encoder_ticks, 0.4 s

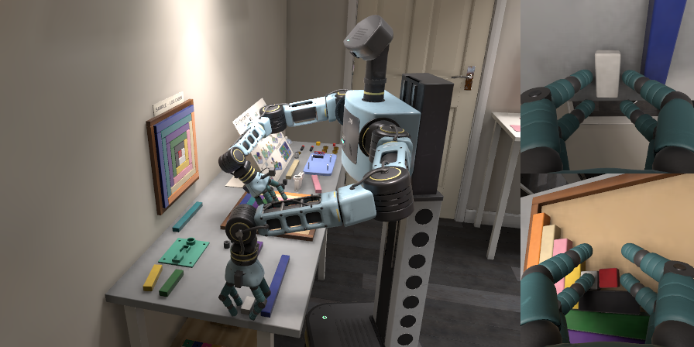R joints 80 11 -97 75 121 -98 -2, 341 -4 43, -68 -2 -73, 28 92 -28, 28, tips 19 -22 131, 19 22 131, -19 22 130, -19 -22 131. L joints 92 77 -106 88 91 -76 -8, 455 475 18, 0 0 -100, -95 32 0, 29, tips 18 22 131, 19 -22 131, -19 -22 131, -19 22 131. Torso joints 629. Base. Camera 442 1252 675, -3 -92 -38, -100 4 -1
2963,2174,940,2905,3428,929,2022,28,19,-22,131,19,22,131,-19,22,130,-19,-22,131,3098,2928,839,3046,3084,1187,1951,29,18,22,131,19,-22,131,-19,-22,131,-19,22,131,629,0,0,2048

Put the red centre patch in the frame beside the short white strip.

2967,2182,943,2914,3431,925,2026,28,19,-22,131,19,22,131,-19,25,131,-19,-22,131,3098,2929,839,3046,3084,1186,1952,29,18,22,131,19,-22,131,-19,-21,131,-19,22,131,629,0,0,2048
